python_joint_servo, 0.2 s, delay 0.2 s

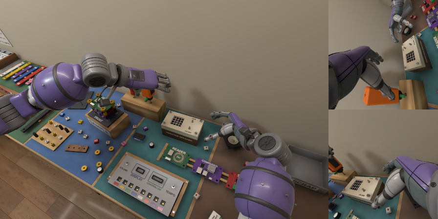R joints 51 19 -5 73 71 -64 5, 596 -129 92, -8 80 -59, 100 10 0, 92, tips 15 -7 124, 24 100 126, 6 100 126, -10 40 66. L joints 74 40 -51 108 44 -59 -14, 584 91 196, 50 13 -86, -46 88 -13, 94, tips 14 8 124, 21 -101 125, 4 -101 126, -13 -101 122. Torso joints 456. Base. Camera 182 -197 630, 58 36 -74, 45 -89 -7
right.servo_j([0.884, 0.325, -0.085, 1.279, 1.238, -1.121, 0.088])
right.gripper.move(0.092)
right.move_thumb(0.015, -0.007, 0.124)
right.move_index(0.024, 0.100, 0.126)
right.move_middle(0.006, 0.100, 0.126)
right.move_ring(-0.010, 0.040, 0.066)
left.servo_j([1.300, 0.693, -0.896, 1.890, 0.776, -1.038, -0.246])
left.gripper.move(0.094)
left.move_thumb(0.014, 0.008, 0.124)
left.move_index(0.021, -0.101, 0.125)
left.move_middle(0.004, -0.101, 0.126)
left.move_ring(-0.013, -0.101, 0.122)
torso.move(0.456)
base.move(0.000, 0.000, 0.000)

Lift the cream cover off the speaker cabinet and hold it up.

right.gripper.move(0.093)
right.move_thumb(0.015, -0.007, 0.125)
right.move_index(0.024, 0.101, 0.125)
left.servo_j([1.263, 0.534, -0.885, 1.848, 0.550, -1.201, 0.090])
left.move_thumb(0.015, 0.008, 0.124)
left.move_ring(-0.013, -0.102, 0.122)
